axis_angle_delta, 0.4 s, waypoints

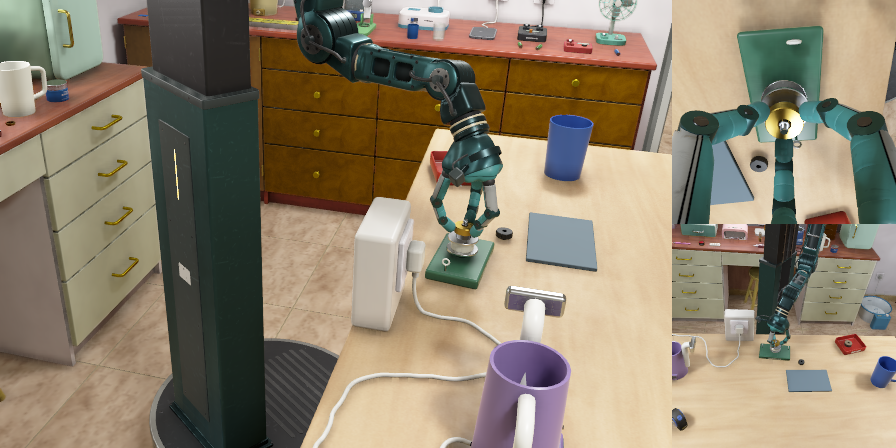R 149 -419 81, 0 0 -100, 7 100 0, 31, tips 0 -24 152, 21 12 152, -20 12 152. Base. Camera -716 -1134 638, 56 69 -46, 78 -62 2

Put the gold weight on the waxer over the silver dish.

position: 0.0 0.0 0.0; gripper: 4.3; thumb: 0.0 -0.8 0.0; index: 0.6 0.4 0.0; middle: -0.6 0.4 0.0
base: 0.0 0.0 0.0
